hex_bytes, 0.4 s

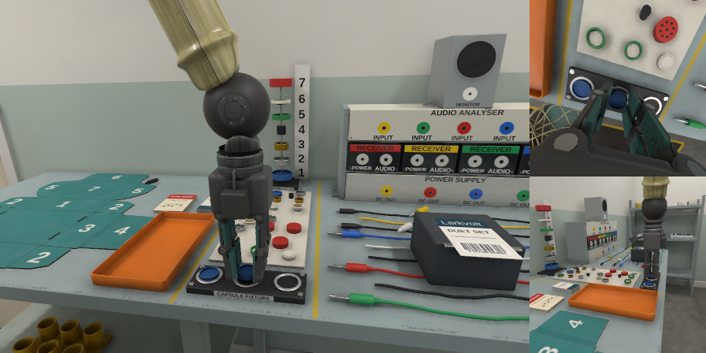R -35 272 412, 1 100 -1, 98 -1 -18, 28. Base. Camera 316, -1 31 95, 100 3 0

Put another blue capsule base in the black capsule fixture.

7F680485E800800800C41800800800
